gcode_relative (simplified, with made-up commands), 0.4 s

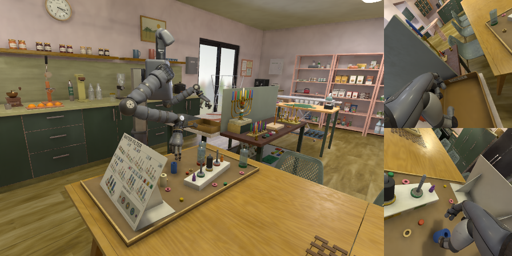R 151 -444 880, 1 -1 -100, -22 -98 0, 47, tips 15 16 124, 24 77 126, 7 78 125, -10 41 66, -21 39 60. L 460 320 1018, 0 0 -100, -86 51 0, 28, tips 16 -17 107, 16 -77 108, 6 -44 74, -10 -41 66, -21 -39 59. Base. Camera 55 -1550 1361, 14 95 -27, 99 -14 3

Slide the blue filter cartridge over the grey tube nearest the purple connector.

T1 G91 G1 X-21.8 Y5.5 Z-8.0 A0.3 B-0.2 C-4.4 S47.4
T2 G91 G1 X0.0 Y0.0 Z0.0 A0.0 B0.0 C0.0 S28.1
